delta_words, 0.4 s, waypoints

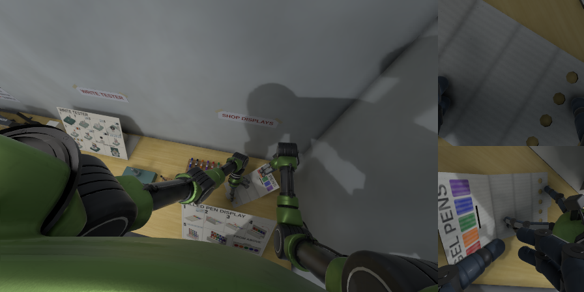R 252 854 319, -43 89 -16, -83 -46 -32, 13, tips 0 -15 146, 12 15 147, -12 15 147. L 125 1003 267, 28 94 -21, -66 3 -75, 126, tips 0 76 146, 12 -74 147, -12 -74 146. Base. Camera 1020, 0 87 50, 100 0 0

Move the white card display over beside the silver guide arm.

R right 64 down 44 away 18 tipnear 3 tipleft 7 open 8t500495500i500504500m500504500 L left 3 down 5 near 2 tipaway 0 close 9t500495502m500514505 B500500500
